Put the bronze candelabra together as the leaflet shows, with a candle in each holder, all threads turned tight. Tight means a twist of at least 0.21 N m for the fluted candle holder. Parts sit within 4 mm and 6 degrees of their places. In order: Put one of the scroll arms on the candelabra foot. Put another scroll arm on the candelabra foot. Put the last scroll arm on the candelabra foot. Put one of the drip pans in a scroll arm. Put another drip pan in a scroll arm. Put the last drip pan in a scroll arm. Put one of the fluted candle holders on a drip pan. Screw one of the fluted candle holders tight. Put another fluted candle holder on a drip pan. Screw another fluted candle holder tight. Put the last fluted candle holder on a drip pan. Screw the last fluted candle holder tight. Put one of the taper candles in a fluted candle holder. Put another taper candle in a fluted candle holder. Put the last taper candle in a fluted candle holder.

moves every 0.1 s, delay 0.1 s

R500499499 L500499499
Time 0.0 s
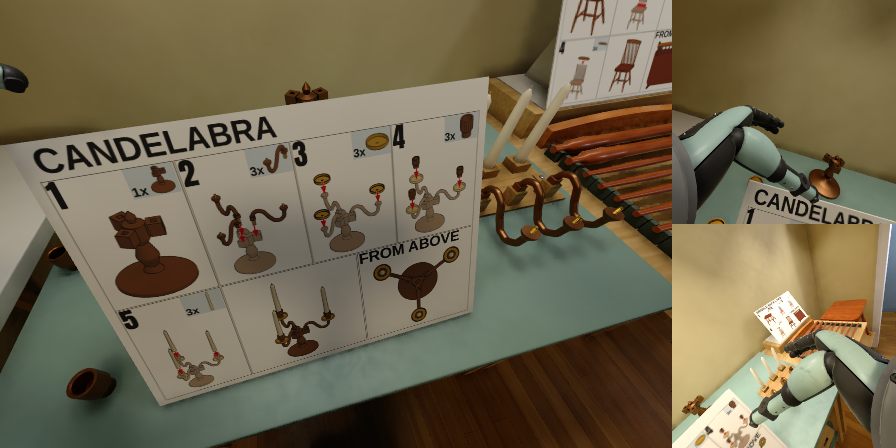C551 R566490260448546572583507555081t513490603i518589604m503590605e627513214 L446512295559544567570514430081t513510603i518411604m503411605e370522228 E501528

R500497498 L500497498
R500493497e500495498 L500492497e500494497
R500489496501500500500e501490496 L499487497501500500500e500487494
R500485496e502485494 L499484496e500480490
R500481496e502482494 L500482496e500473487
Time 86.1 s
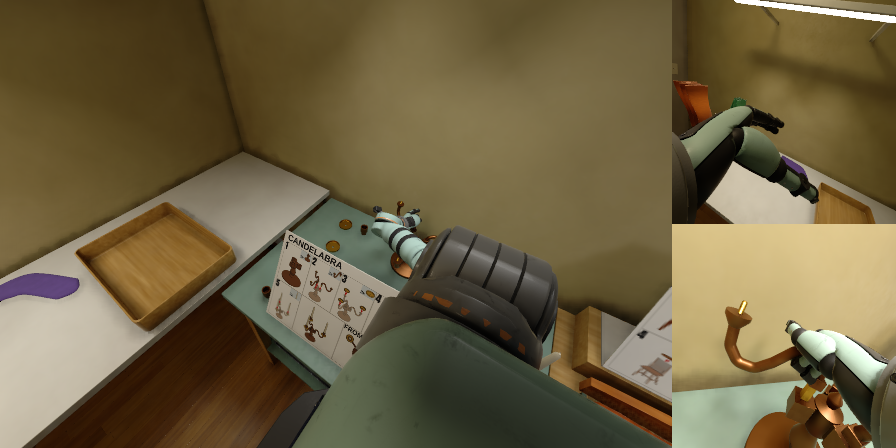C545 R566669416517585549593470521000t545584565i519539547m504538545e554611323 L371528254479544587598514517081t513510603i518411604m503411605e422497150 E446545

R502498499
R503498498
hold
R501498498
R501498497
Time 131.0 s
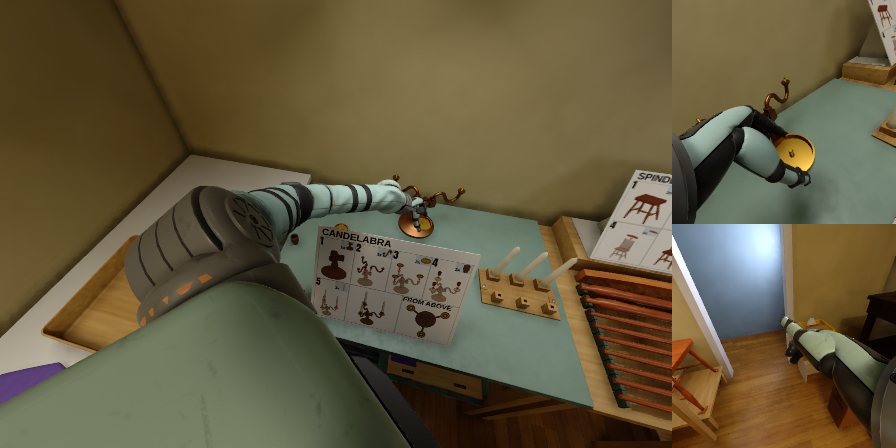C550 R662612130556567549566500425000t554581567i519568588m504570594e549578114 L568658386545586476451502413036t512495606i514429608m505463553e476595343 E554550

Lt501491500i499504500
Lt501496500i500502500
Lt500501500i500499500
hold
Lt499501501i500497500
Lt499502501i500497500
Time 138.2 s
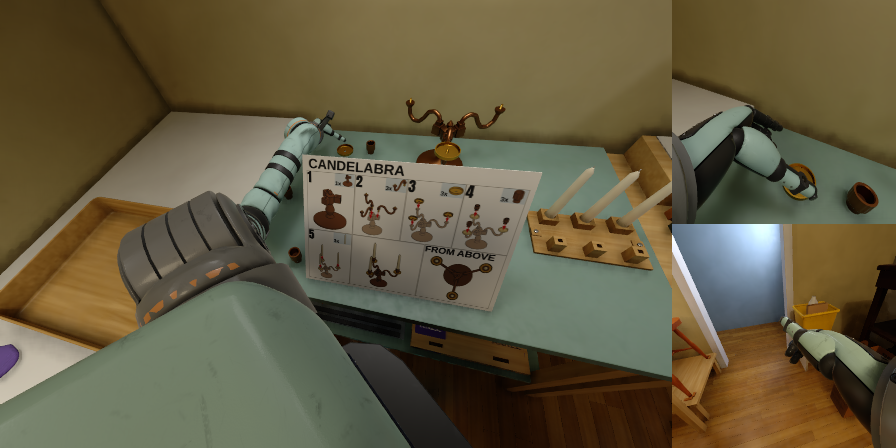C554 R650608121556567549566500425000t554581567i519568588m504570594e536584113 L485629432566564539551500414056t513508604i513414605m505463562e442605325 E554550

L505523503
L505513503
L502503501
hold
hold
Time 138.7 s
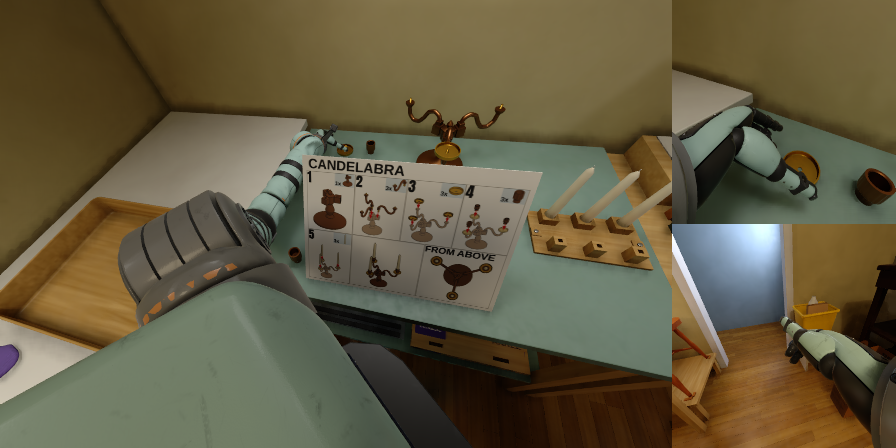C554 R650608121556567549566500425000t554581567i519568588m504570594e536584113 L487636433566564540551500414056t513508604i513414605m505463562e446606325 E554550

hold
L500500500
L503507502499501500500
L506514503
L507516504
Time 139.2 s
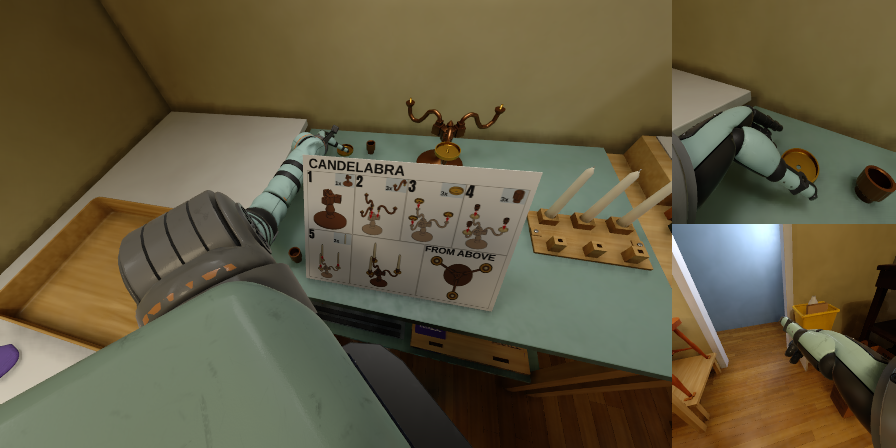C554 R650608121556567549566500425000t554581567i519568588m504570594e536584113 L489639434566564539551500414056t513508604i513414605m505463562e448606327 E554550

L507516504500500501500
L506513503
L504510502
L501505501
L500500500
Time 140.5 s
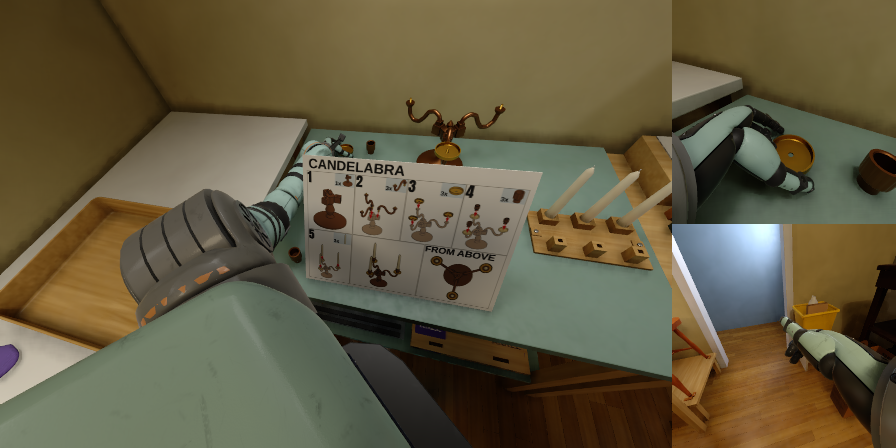C554 R650608121556567549566500425000t554581567i519568588m504570594e536584113 L491646435566565539551500414046t513501604i513421605m505463562e453605329 E554550

Lt500494500i500506500
Lt500495500i500506500
Lt500495500i500506500
Lt500498500i500504500
Lt500491500i500509500m500500498
Lt500485499i501515499m500500497
Lt500483499i501517499
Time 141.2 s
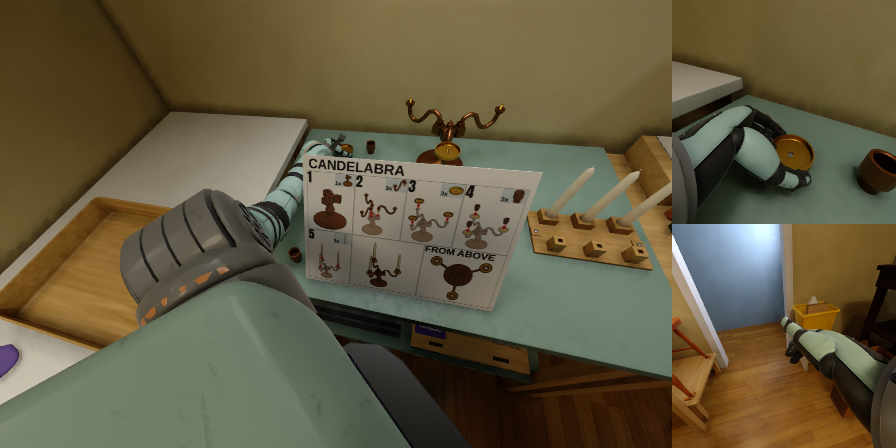C554 R650608121556567549566500425000t554581567i519568588m504570594e536584113 L491646435566565539551500414036t513495604i513429605m505463561e453605329 E554550

Lt501481499i502518498m500500497
Lm500500497
hold
Lm500500497
hold
hold
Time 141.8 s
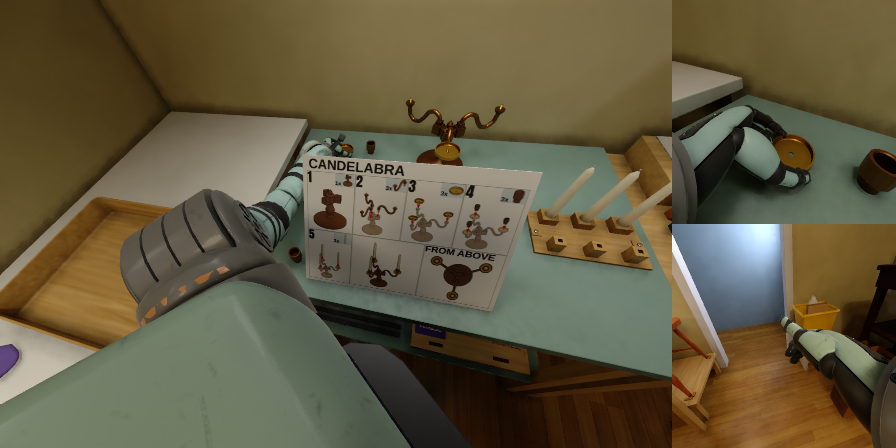C554 R650608121556567549566500425000t554581567i519568588m504570594e536584113 L491646435566565538551500414035t513494605i513430605m505463555e453605329 E554550

Lm500500498
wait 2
L499490500m500499499
L499480500
L499472500
L497466501
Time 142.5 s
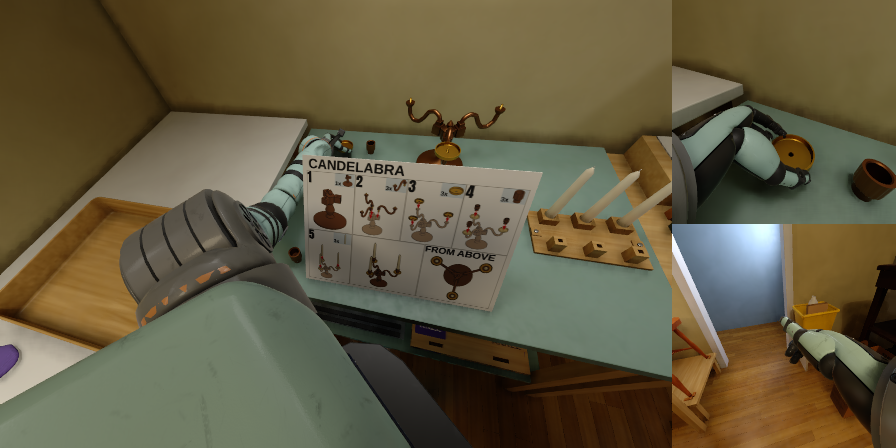C554 R650608121556567549566500425000t554581567i519568588m504570594e536584113 L491639435566565539551500414036t513494605i513430605m505462553e451605328 E554550

L495460501
L494456501e486491504
L497458500
L501462499
L504468498
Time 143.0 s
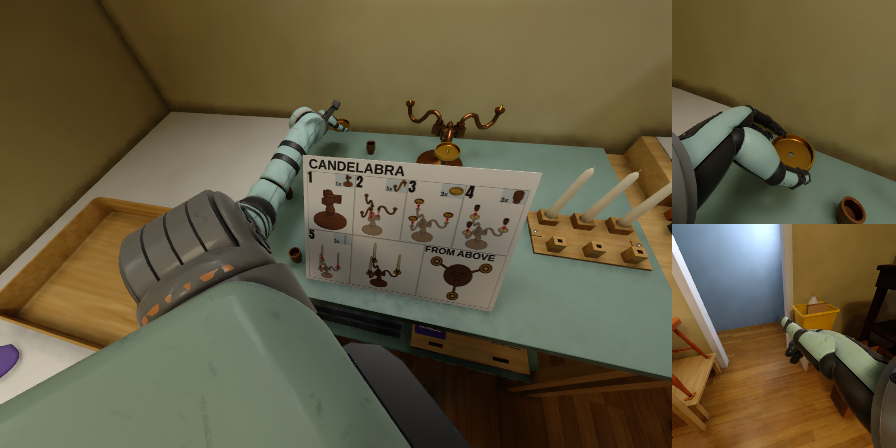C554 R650608121556567549566500425000t554581567i519568588m504570594e536584113 L490618436566565539551500414036t513494605i513430605m505462553e446601330 E554550

L505475498
L503486499
hold
hold
hold
R499497499 L499497499
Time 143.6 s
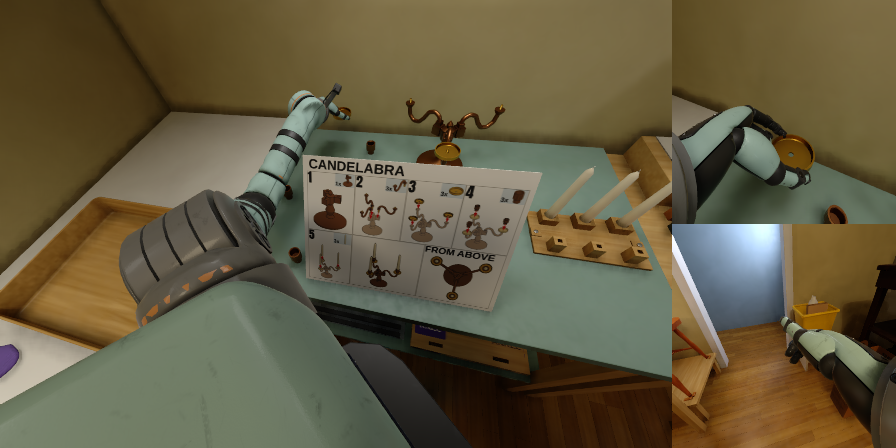C554 R650608121556567549566500425000t554581567i519568588m504570594e536584113 L492611435566565539551500414036t513494605i513430605m505462553e446600331 E554550

R499492499e499497501 L499492499500500499500e502495499
R499486499e499494501 L499485500e506490498
R499481499500500499500e500489501 L499479499e508484498
R499478499e500485500 L499476499e507481497
R499473500e501482499 L499472499e507479498
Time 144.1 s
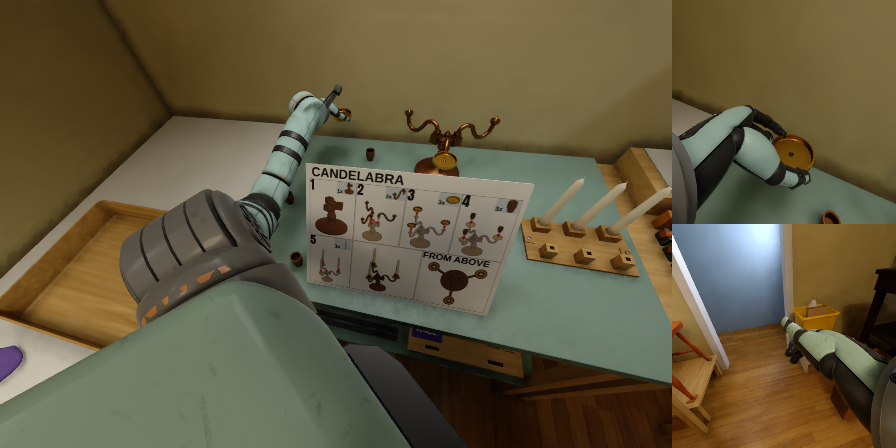C553 R653608123557566549566499425000t554581567i519568588m504570594e539587115 L495610438566564538550500414036t513494605i513430605m505462553e452601333 E554550

R499476500e501483500 L499476499e506480498
R499479500e501484500 L500479500e505480498
R500480500e501484500 L500480500e504480498
R500481499e501484501 L499481499e503480498
R499480499e500484501 L499480499e504479498
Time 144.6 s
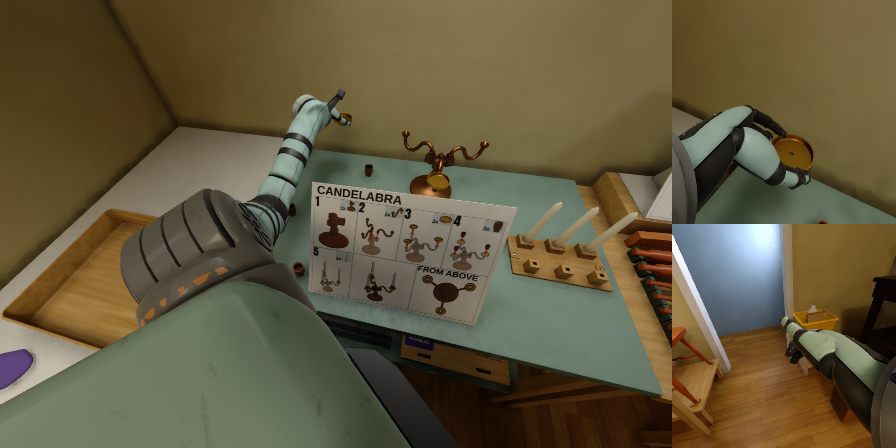C552 R657608126557566549566499425000t554581567i519568588m504570594e543590118 L499610440566564538550500414036t513494605i513430605m505462553e459602335 E554550

R499478500e500483501 L499478500e504479498
R500478500e501483500 L500478500e504479499
R500480500e501484501 L500481500e503480498
R499481500e500484501 L500482500e503480498
R499480499e500483501 L500480499e504480498
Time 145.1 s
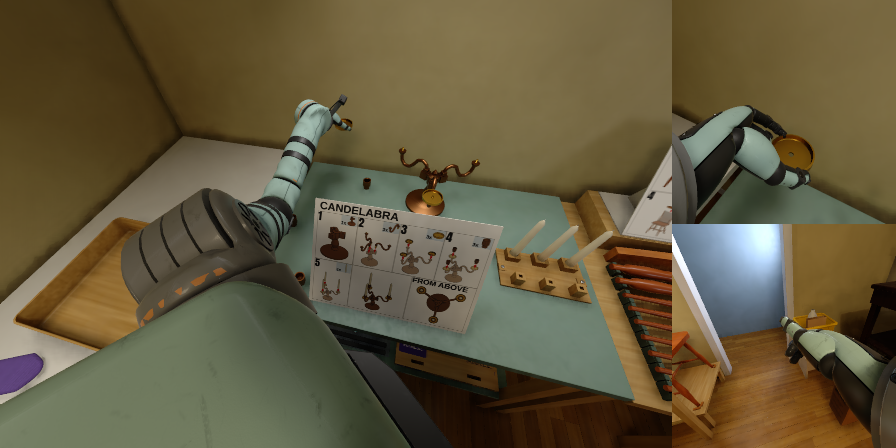C551 R660608128557566549566499425000t554581567i519568588m504570594e546592120 L502611443566564538550500414036t513494605i513430605m505462553e464602337 E554550

R500479499e501482501 L499479499e504480498
R500480500e501483501 L499480500e504479498
R500481500e501483502 L500480500e505479499
R500482500e501484503 L500481500e505480498
R499485500500500501500e500485504 L500486500500500501500e505481497
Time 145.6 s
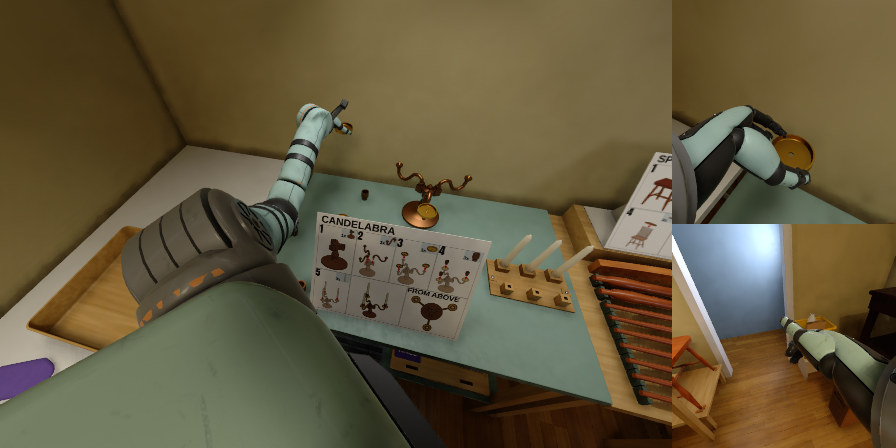C551 R662610129557566549566499425000t554581567i519568588m504570594e548594123 L504612444566564538550500414036t513494605i513430605m505462553e468602337 E554550

R499490500e500490503 L499491500t502482498i500518498e505487498
Re500497502 L499495500e504495498
hold
hold
hold
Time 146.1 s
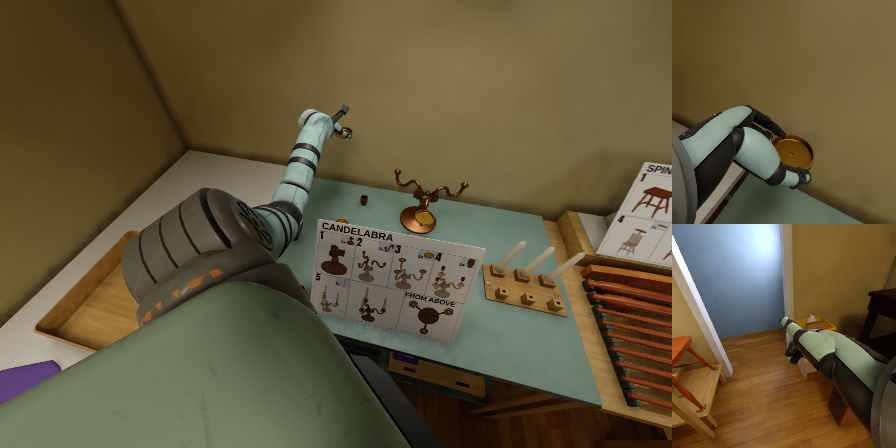C550 R662612130556567549566500425000t554581567i519568588m504570594e549596124 L504615444566565538550500414035t514494605i512429605m505462553e470603337 E554550

hold
B500500498
B499501489
B499503473
Lt499482498 B498505457
B497506445
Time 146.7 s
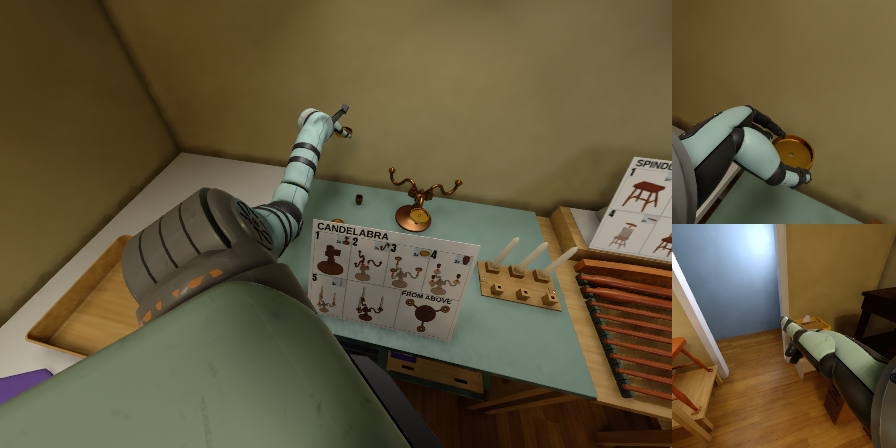C550 R662612130556567549566500425000t554581567i519568588m504570594e546596123 L504614445566565538550500414035t514494605i511429605m505462553e472603338 E554550

B497506439
B497506439
B497506445
B498505456
B499503471
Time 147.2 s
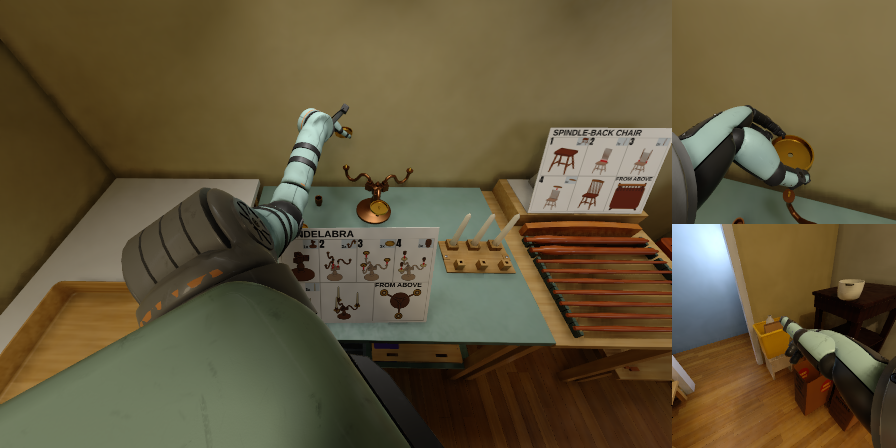C550 R662611130556567549566500425000t554581567i519568588m504570594e547596123 L504614444566565538550500414035t513494604i511429605m505462553e472603338 E554550

B500501486
B500502487
B499505474
B498508458
B498510446
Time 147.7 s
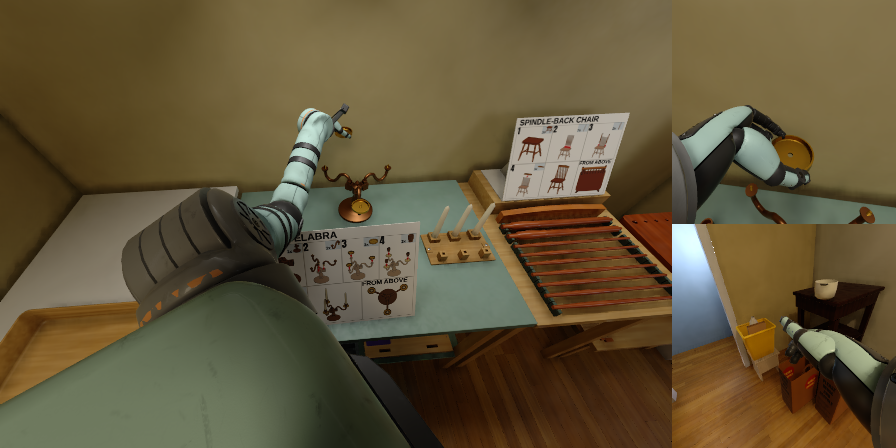C550 R662612130556567549566500425000t554581567i519568588m504570594e545596124 L504614445566565538550500414035t513494604i511429605m505462553e471603338 E554550

B499511440
B499511439
B498510445
B499508456
Lt499482498i503518498 B499505472
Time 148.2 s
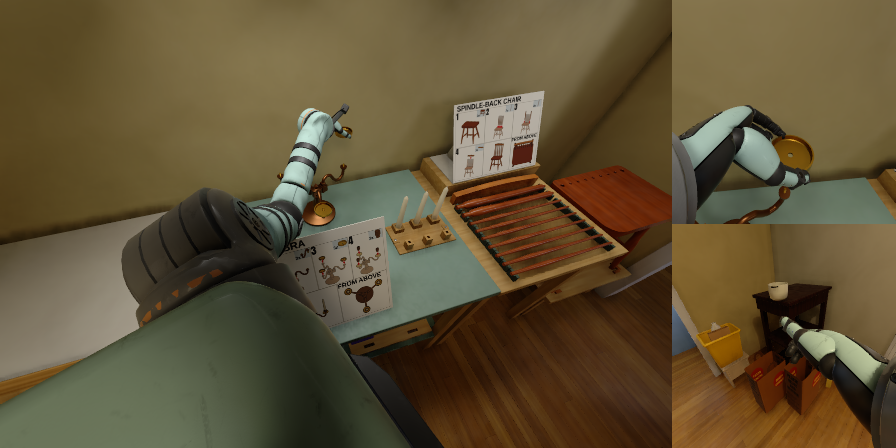C550 R662611129556567549566500425000t554581567i519568588m504570594e548596123 L504615444566565538550500414035t513494604i511429605m505462553e472603337 E554550

B500502488
hold
hold
hold
hold
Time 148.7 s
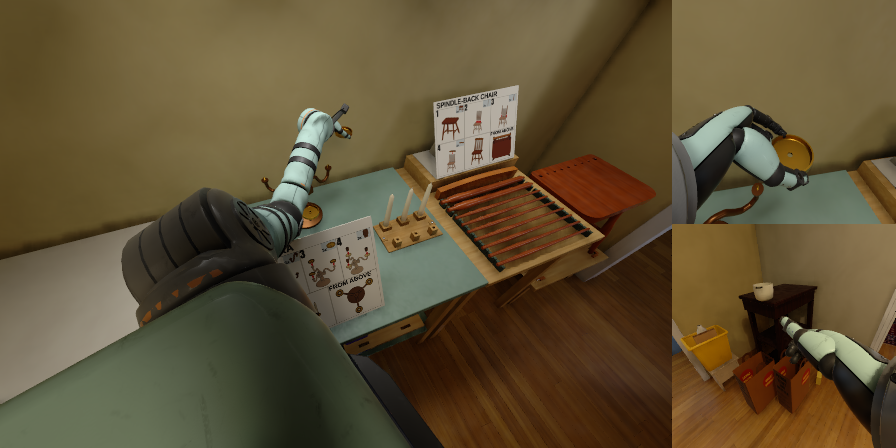C550 R662612130556567549566500425000t554581567i519568588m504570594e549596124 L504614444566565538550500414035t510494604i513429605m505462553e470603337 E554550

Lt502482499
hold
hold
Lt503482499
hold
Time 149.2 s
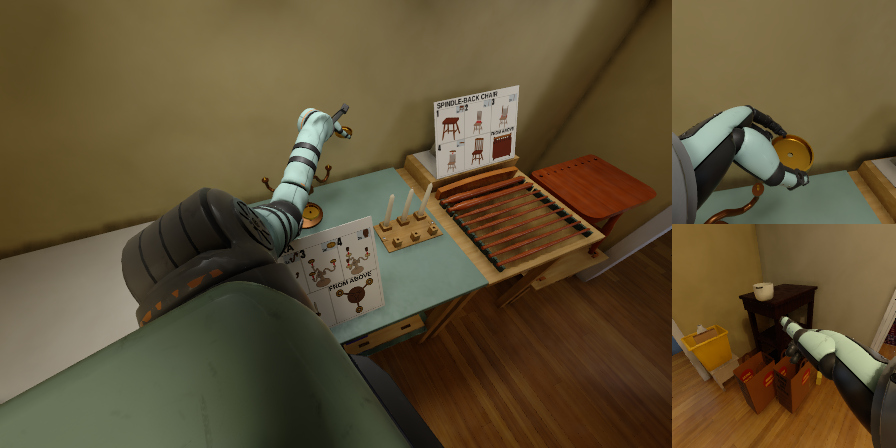C550 R662611130556567549566500425000t554581567i519568588m504570594e549596124 L504614444566565538550500414035t511494605i513429605m505462553e470603337 E554550

L497501500
L488510502500499500500
L477520504
L468528506500498499500
L462532506500498499500
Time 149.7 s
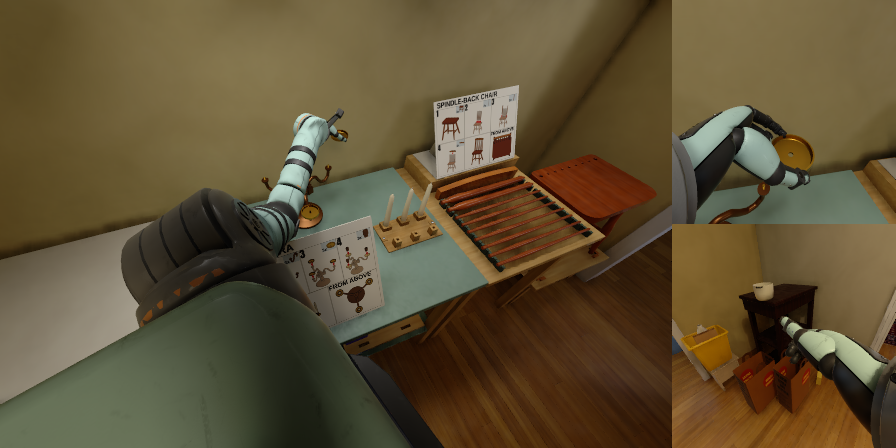C550 R662612130556567549566500425000t554581567i519568588m504570594e549596124 L497621446566565539551500414036t512494605i513429605m505462553e465603337 E554550

L456532503500498500500
L452529500500498500500
L449524496500498500500
L447518491500498500500
L446511486
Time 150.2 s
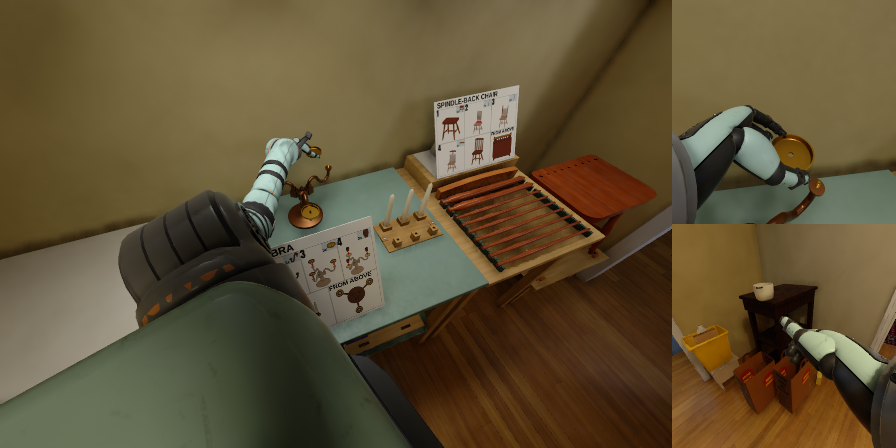C550 R662611129556567549566500425000t554581567i519568588m504570594e549596124 L472638446565564541554499416035t512494605i513429605m505462553e451602334 E554550

L445506482500499500500
L446501479
L448497476t503482498i501518498
L451494474
L453493473
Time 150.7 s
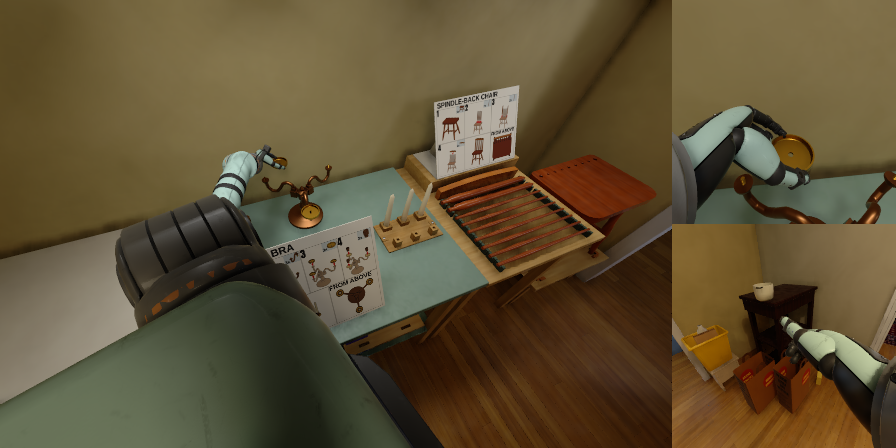C550 R662611130556567549566500425000t554581567i519568588m504570594e549596124 L442640435564564542555499417035t513494605i513429605m505462553e432603323 E554550

L458495474500498499500
L466500477500497499500
L479510486500497499500
L492517494
L499512499
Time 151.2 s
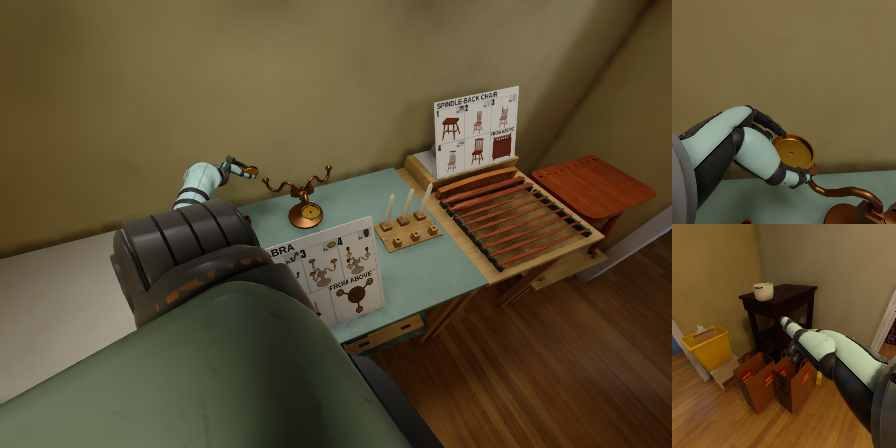C550 R662611130556567549566500425000t554581567i519568588m504570594e550596124 L424642424563563544558499419035t514494605i513429605m505462553e425603314 E554550

Lt500482498
hold
hold
hold
hold
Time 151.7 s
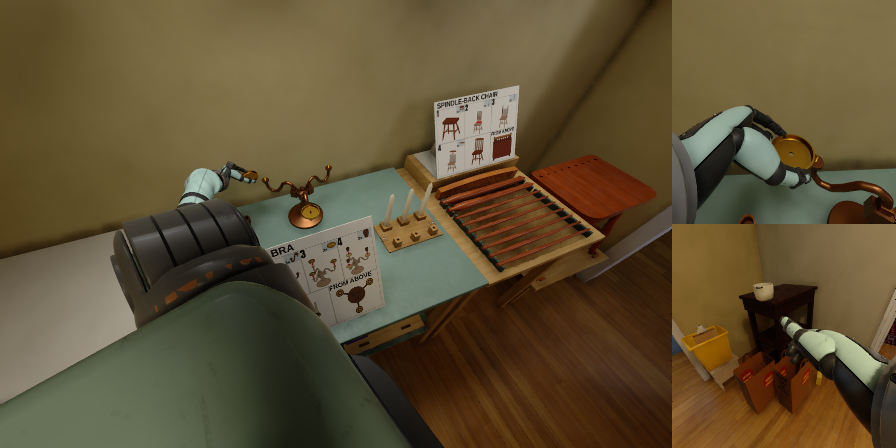C550 R662611130556567549566500425000t554581567i519568588m504570594e549596124 L424644423563563544558499419035t514494605i513429605m505462553e425604314 E554550

L501498500
hold
hold
L509499507
L518501514
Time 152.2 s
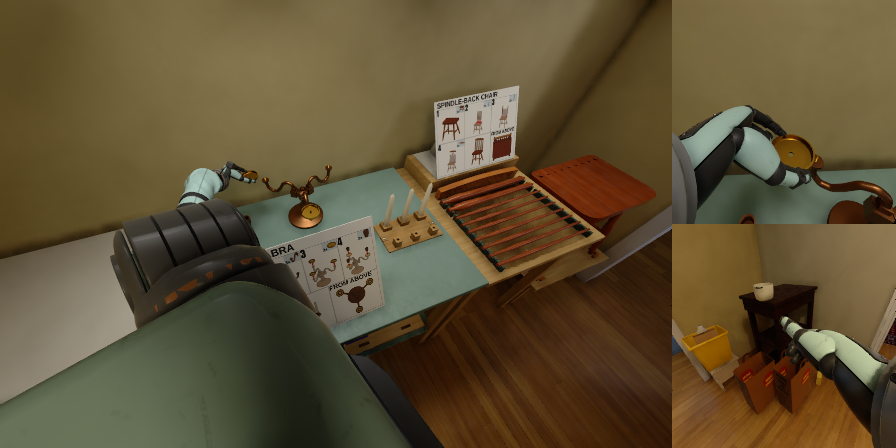C550 R662611130556567549566500425000t554581567i519568588m504570594e549596124 L424644423563563544558499419035t514494605i513429605m505462553e426604315 E554550

L521502516
L520503516
L513506511
L507509505t499482498
L503506502
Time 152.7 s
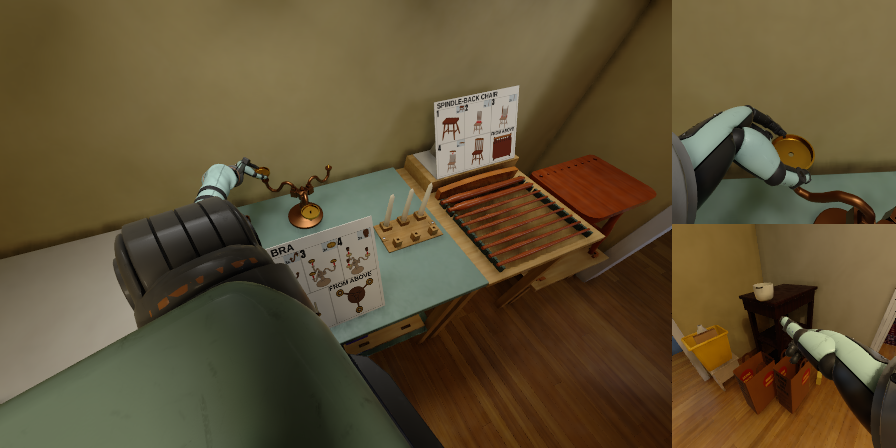C550 R662611130556567549566500425000t554581567i519568588m504570594e549596124 L433647430563563544558499419035t514494605i513429605m505462553e432603322 E554550

hold
hold
hold
L501499500
L501500500499500499500
hold
